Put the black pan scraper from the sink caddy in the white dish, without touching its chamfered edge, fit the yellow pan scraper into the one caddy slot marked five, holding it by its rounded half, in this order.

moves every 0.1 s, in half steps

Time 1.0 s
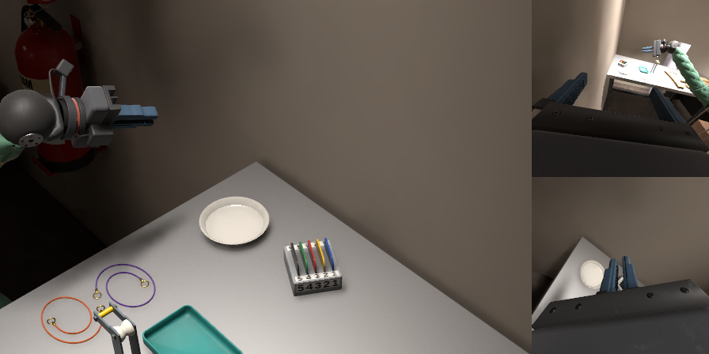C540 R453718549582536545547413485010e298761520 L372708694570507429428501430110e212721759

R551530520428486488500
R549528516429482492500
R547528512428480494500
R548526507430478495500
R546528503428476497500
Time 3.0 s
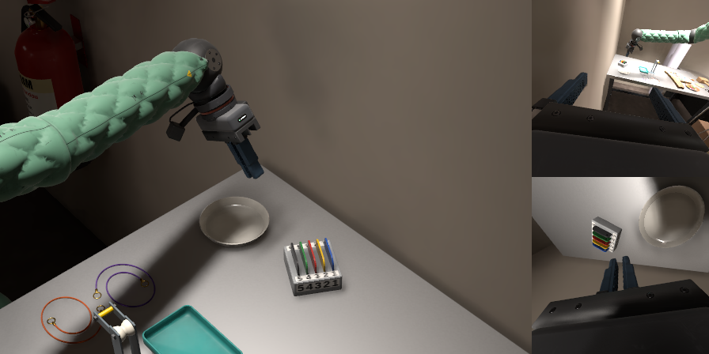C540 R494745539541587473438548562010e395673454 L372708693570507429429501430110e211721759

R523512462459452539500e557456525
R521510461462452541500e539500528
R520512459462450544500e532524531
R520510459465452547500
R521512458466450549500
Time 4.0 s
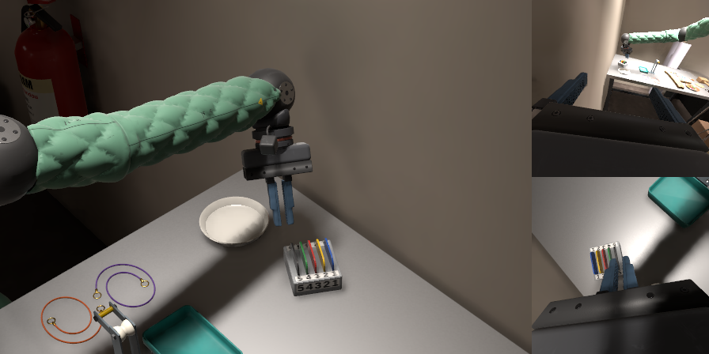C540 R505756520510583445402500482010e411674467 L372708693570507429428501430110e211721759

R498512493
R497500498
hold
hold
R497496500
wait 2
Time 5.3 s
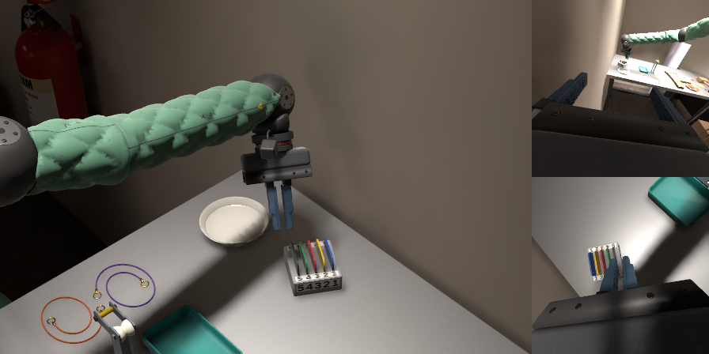C540 R505757519510583445402500482010e411674467 L372708693570507429428501430110e211721759

R521530506
R517538504
R508532496
R498520496500500497500
R497506498
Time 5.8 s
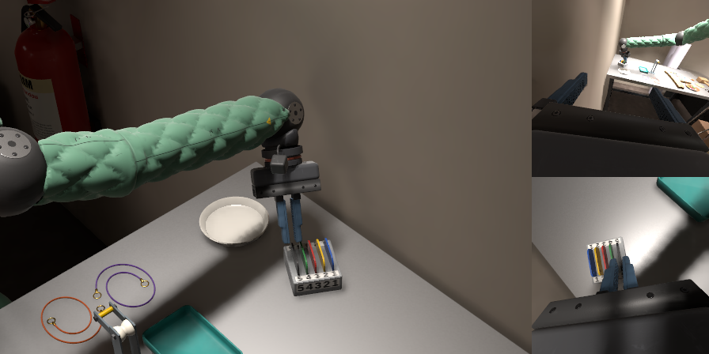C540 R509765519510583445402500482010e411682470 L372708693570507429428501430110e211721759

hold
hold
L497498500
hold
hold
R497504498
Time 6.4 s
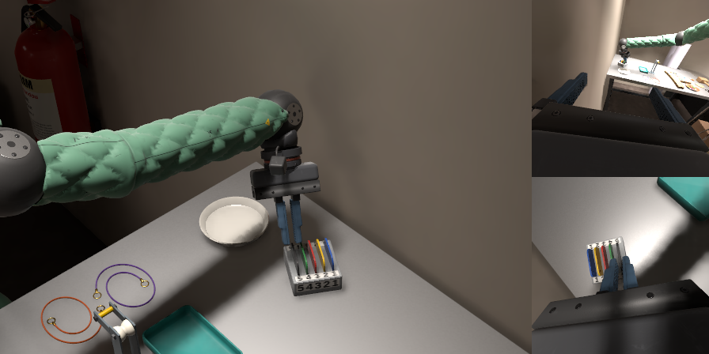C540 R509765519511583445402500482010e411682471 L372708693570507429428501430110e211721759

R498512496499500502500
R498518496
R498518496
R497518495
R498514496
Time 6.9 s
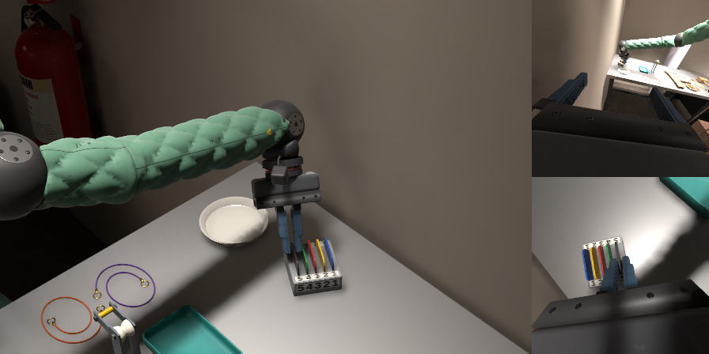C540 R509770518510582444402499482010e411685472 L372708693570507429428501430110e211721759

R500508497
R500502500
hold
hold
R497496500500500500490
hold
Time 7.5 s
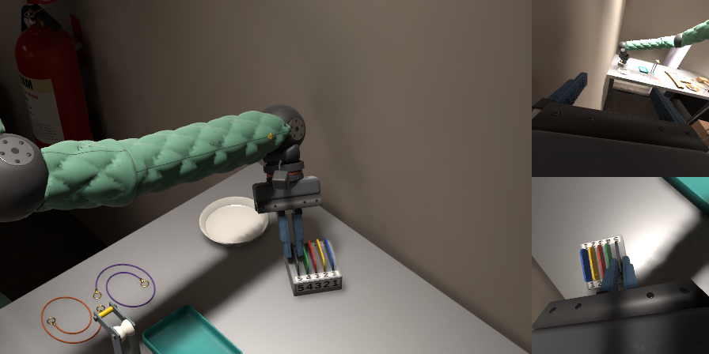C540 R509772518510582444402499482010e411686472 L372708693570507429428501430110e211721759

hold
hold
hold
hold
R497476500
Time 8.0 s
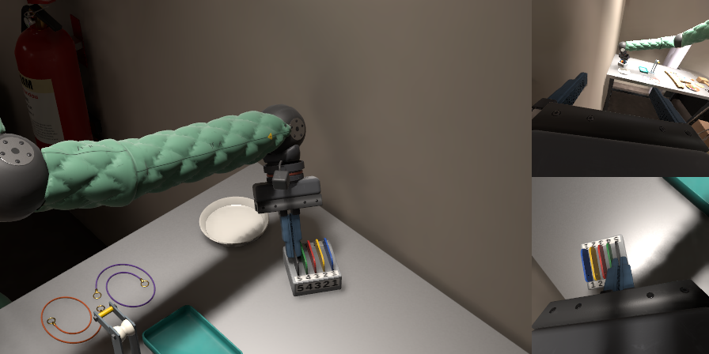C540 R509772518510582444402499482002e411686472 L372708693570507429428501430110e211721759

R497456500
R497436500501500498500
R493434502501498498500
R483442518505490491500
R470466538507480485500
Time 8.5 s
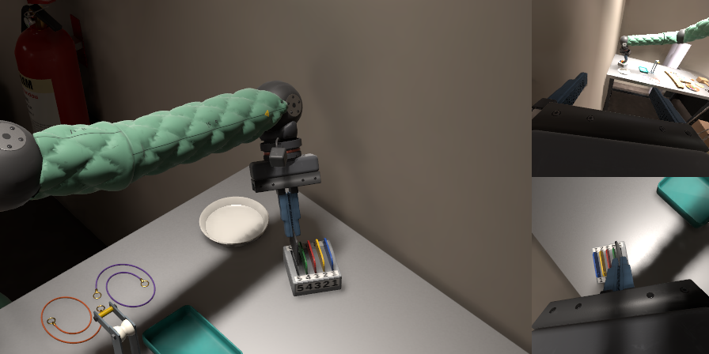C540 R508759519514583446402502479002e411676468 L372708693570507429428501430110e211721759

R461482548509472479500
R459490552509472479500
R459494552510472477500
R460496553512472479500
R454500558511472480500
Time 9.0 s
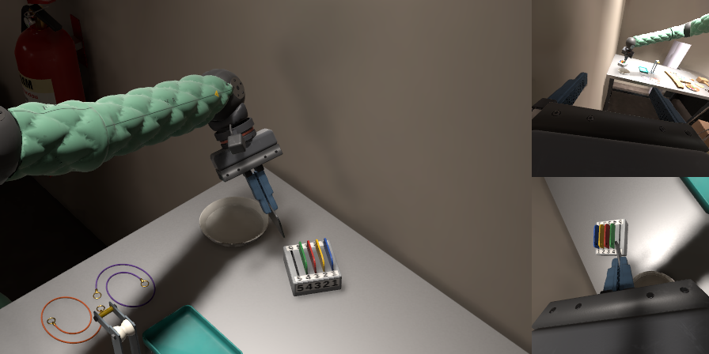C540 R499757532541581459413522457002e408662461 L372708693570507429428501430110e211721759

R446502564508474481500
R438510571507480485500
R437516570505486491500
R447516557
R463512537501498498500
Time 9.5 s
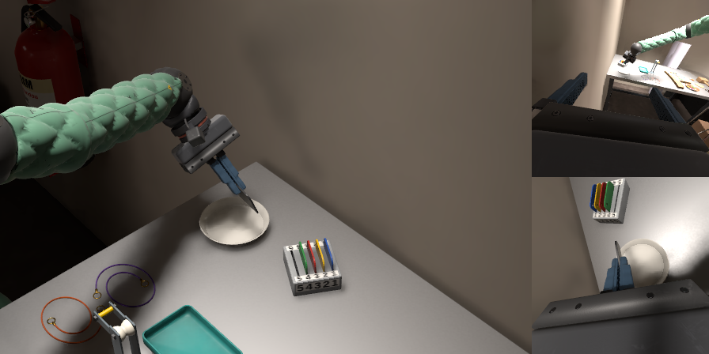C540 R485760549555578470423534446002e407666460 L372708693570507429428501430110e211721759

R479506519
hold
R496496502
hold
hold
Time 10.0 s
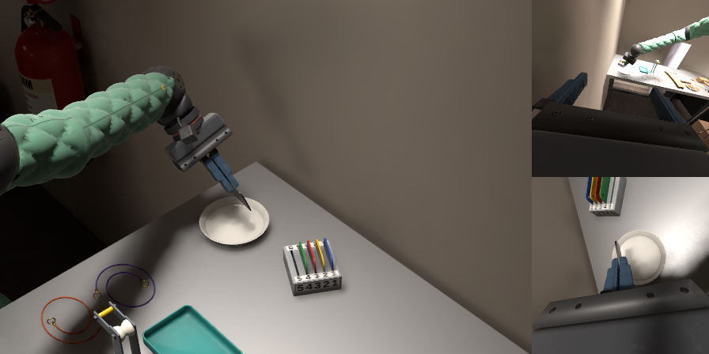C540 R482762552555578471423534446002e406669461 L372708693570507429428501430110e211721759

hold
R498512499
R500530500
R499540502
R499536502
R497528500
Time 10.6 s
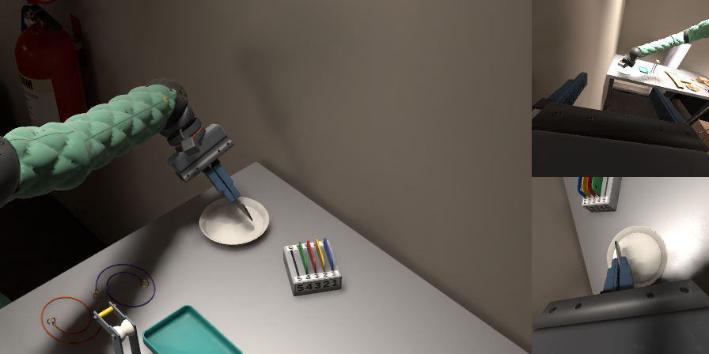C540 R483769552555578471423534446002e405676462 L372708693570507429428501430110e211721759

R496518502498500499516
R497508500
hold
hold
R496496499500500500518
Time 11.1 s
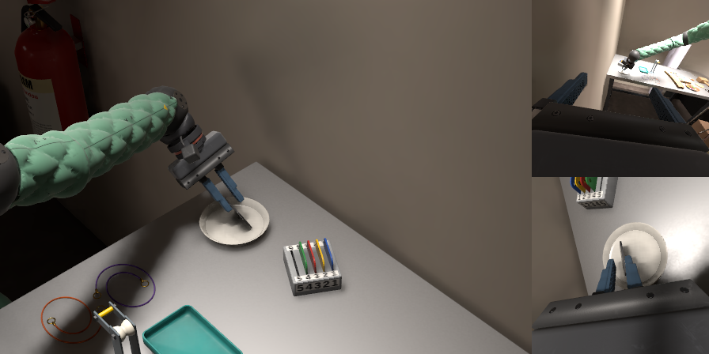C540 R483772552556578470423534445018e404679463 L372708693570507429428501430110e211721759

R491496495
R486498492501500498514
R483500489
R483502489500500500504
R486502492
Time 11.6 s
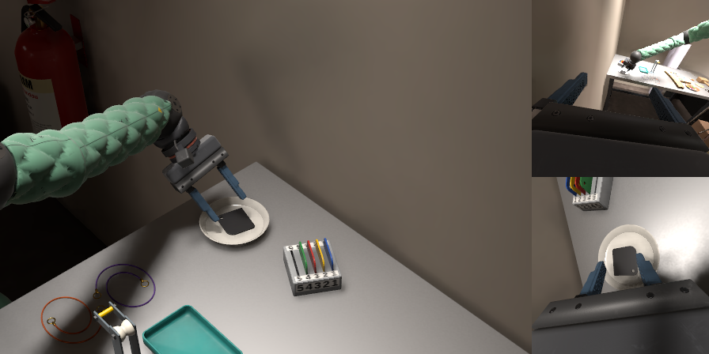C540 R480773550556577470423534446054e404676462 L372708693570507429428501430110e211721759

R488502496500500500504
hold
hold
hold
R497468500
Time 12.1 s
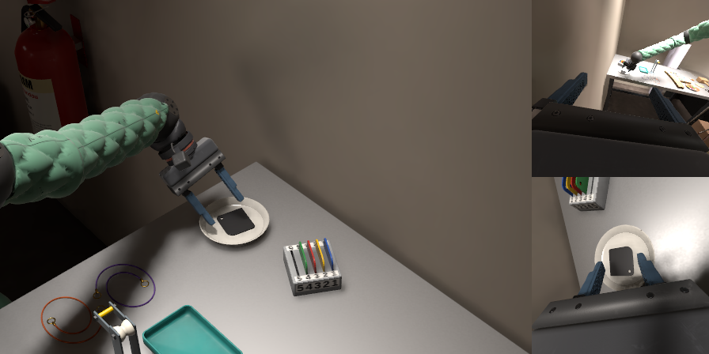C540 R479774549556578470423534446058e404675461 L372708693570507429428501430110e211721759

R500440497502502501460
R518424484502506507460
R539434470504510514460
R565454454508516519460
R579482443510520526480
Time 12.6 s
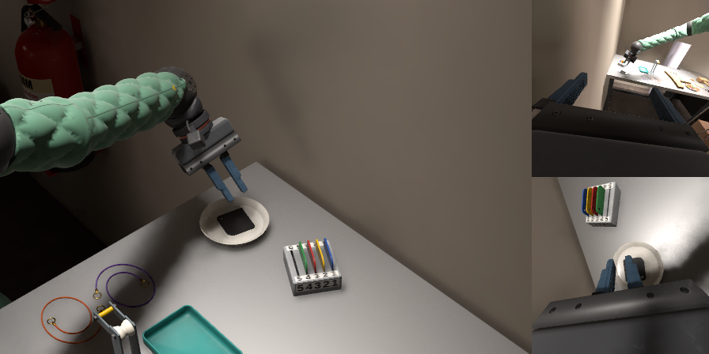C540 R487760544547583469417529452018e408660460 L372708693570507429428501430110e211721759

R585498438510522529500
R590498436510524529500
R584498439510522526500
R584496439510522526500
R580500441510522526500
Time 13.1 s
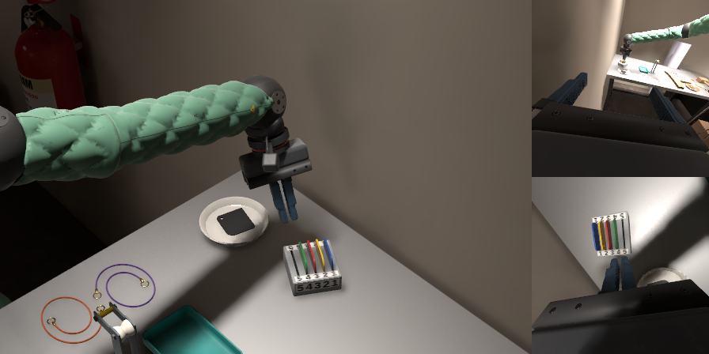C540 R510760527518594471405510472006e410667463 L372708693570507429428501430110e211721759

R572506448510520523500
R546520465506512515500
R519530482501506506500
R499522494
R497506498
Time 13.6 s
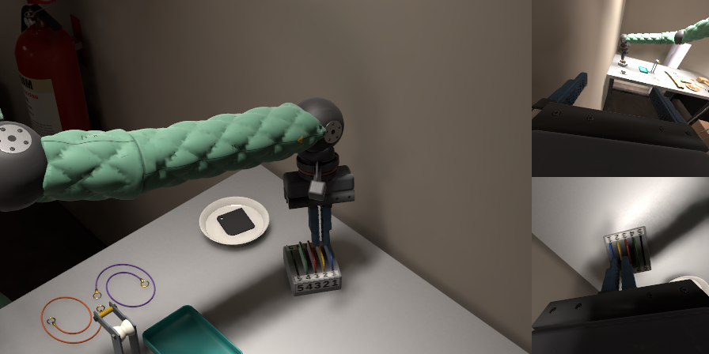C540 R521766519504597475402499482006e413680471 L372708693570507429428501430110e211721759

R496498499
hold
hold
hold
hold
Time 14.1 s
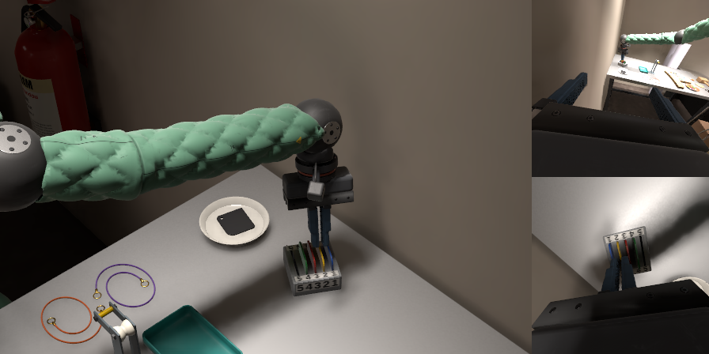C540 R521766519504597474402500482006e413680471 L372708693570507429428501430110e211721759

hold
R496496499
R496498499500498500500
R496504499
R496508499
R497514498
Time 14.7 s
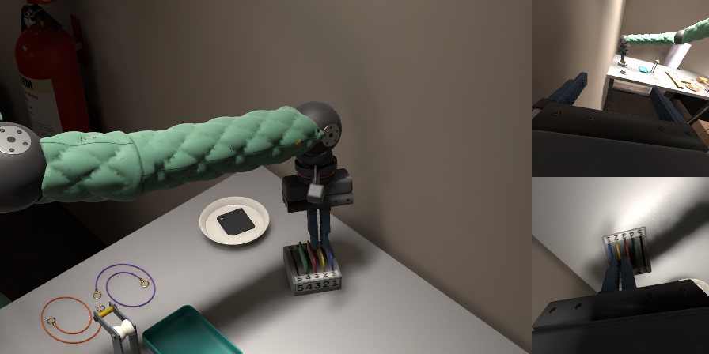C540 R520767519505597475402500481006e413680471 L372708693570507429428501430110e211721759

R497520498
R497522498
R498512499
R498504499
R498500499
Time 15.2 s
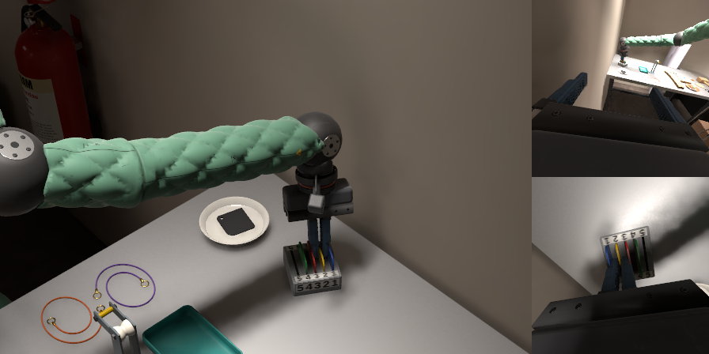C540 R521772519504597474402500481006e412683472 L372708693570507429428501430110e211721759

hold
R497496500501500498494
hold
hold
hold
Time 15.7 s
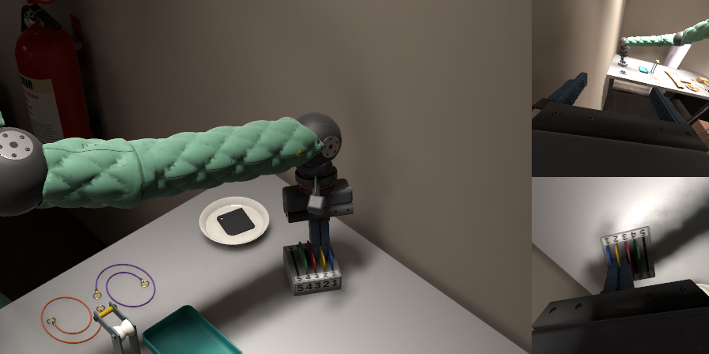C540 R521772519505597475402500481002e412683472 L372708693570507429428501430110e211721759

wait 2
R497480500
R497462500
R497448498
R496444499
R493436499
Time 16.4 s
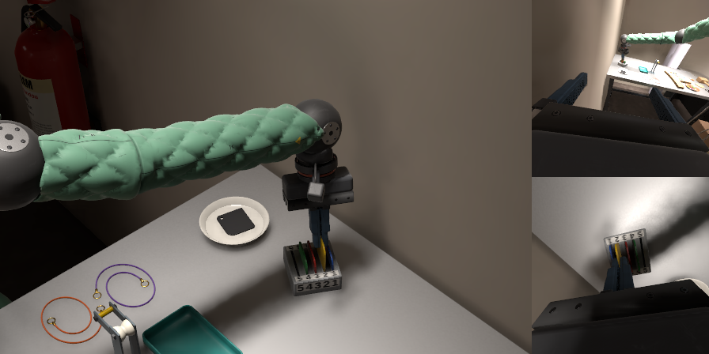C540 R521764519505597475402500481002e412678470 L372708693570507429428501430110e211721759

R488434498
R472452493502500501500
R452480490504500501500
R446502488509500502500e481462472
R452516490510500503500e485474480
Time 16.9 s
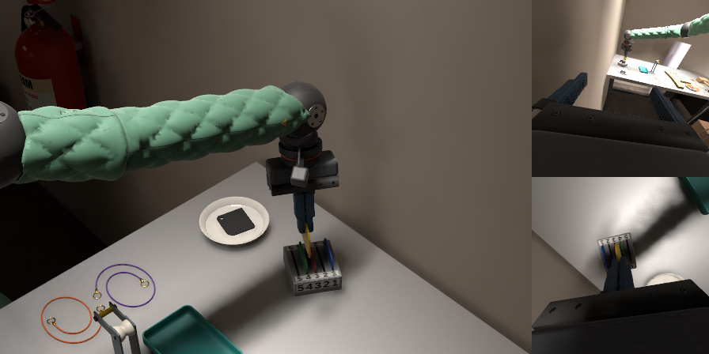C540 R513756517505597477402501481002e410663462 L372708693570507429428501430110e211721759

R472530493512502504500
R488530496512502502500
R496522499507500501500
R497506500
hold
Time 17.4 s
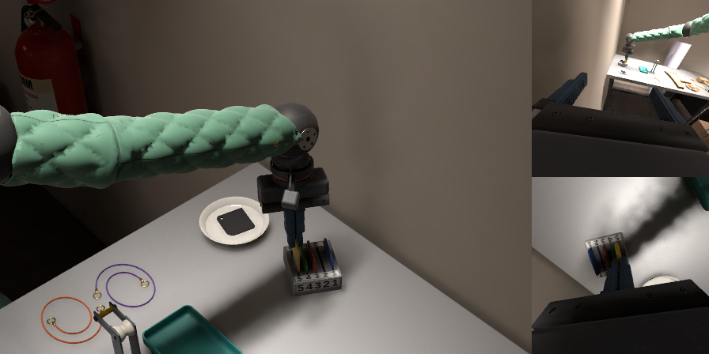C540 R510763516503599484402500481002e408663461 L372708693570507429428501430110e211721759

hold
hold
hold
hold
R497500498
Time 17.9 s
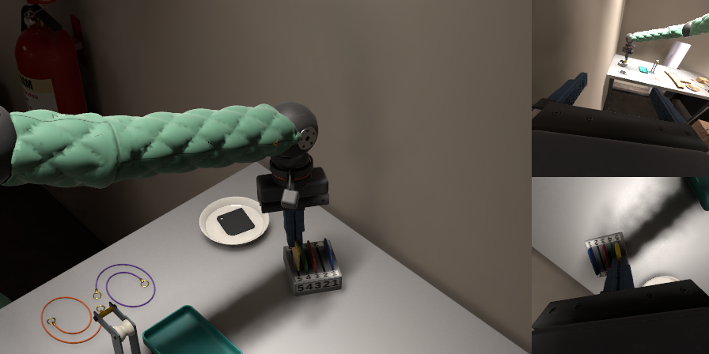C540 R510762516503599484402500481002e408663461 L372708693570507429428501430110e211721759

R496504499
R496506499
R497504500
R497504498
R498504496
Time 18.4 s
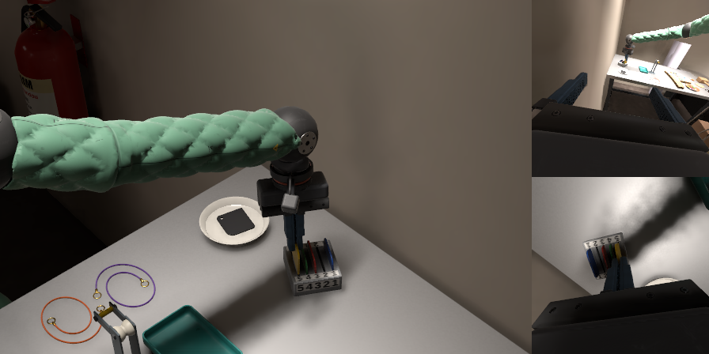C540 R510765516503599484402500481002e408664461 L372708693570507429428501430110e211721759

R497504498498500499500
R497506500494500498500
R495512503488500498500
R496516505487500497500
R498518506490500497500
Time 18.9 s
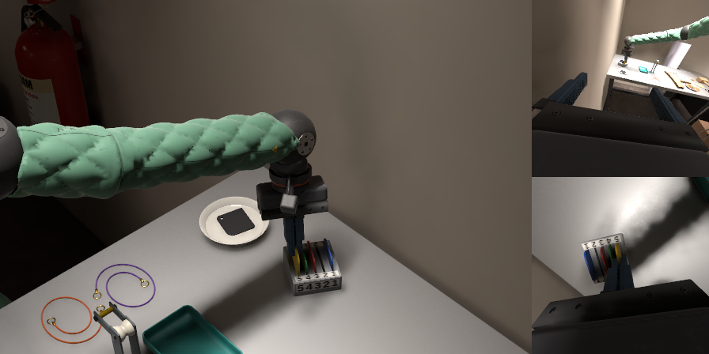C540 R510769516505597477402500481002e408669463 L372708693570507429428501430110e211721759

R498520503493500499500
R497516500496500499500
R496510499
hold
hold
